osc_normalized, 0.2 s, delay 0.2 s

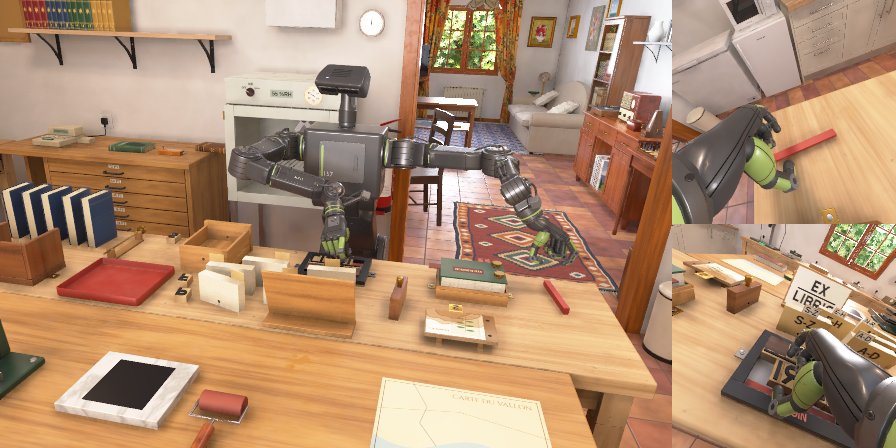R 491 104 28, 20 31 -93, 98 2 21, 34, tips 16 13 108, 16 78 108, 6 45 62, -10 43 56, -22 42 51. L 497 656 85, 29 4 -96, 15 -99 1, 31, tips 16 -15 108, 16 -79 108, 6 -43 74, -10 -40 66, -21 -39 60. Base. Camera 1780 324 643, -92 -18 -36, -21 98 3

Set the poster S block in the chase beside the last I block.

[-0.033, -0.261, 0.143, 0.010, -0.040, -0.013, 0.35, 0.000, 0.000, 0.000, 0.000, 0.000, 0.000, 0.000, -0.002, 0.026, 0.000, -0.008, 0.023, -0.002, -0.003, 0.015, 0.000, 0.000, 0.000, 0.000, 0.000, 0.000, 0.35, 0.000, 0.000, 0.000, 0.000, 0.000, 0.000, 0.000, 0.000, 0.000, 0.000, 0.000, 0.000, 0.000, 0.000, 0.000, 0.000, 0.000, 0.000]
